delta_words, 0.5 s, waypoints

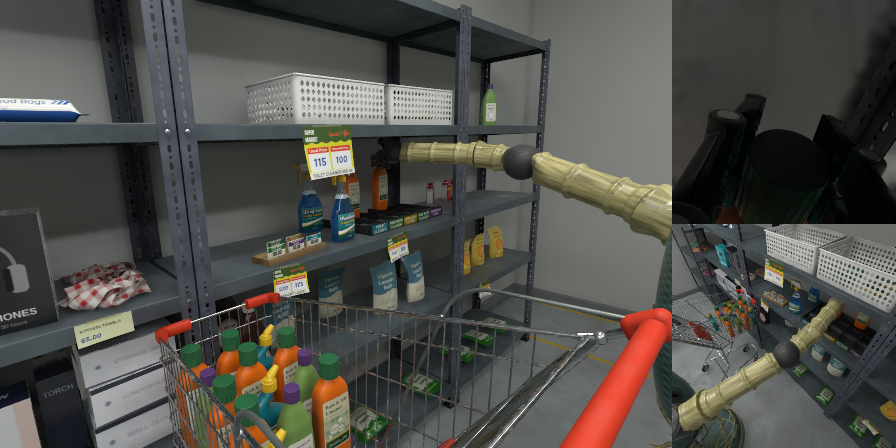R 194 83 1781, -19 19 96, 98 0 19, 38. Base. Camera 709, -1 21 98, 100 4 0

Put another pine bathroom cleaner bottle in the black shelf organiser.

R left 1 down 8 away 7 tipnear 2 close 10 B500500499
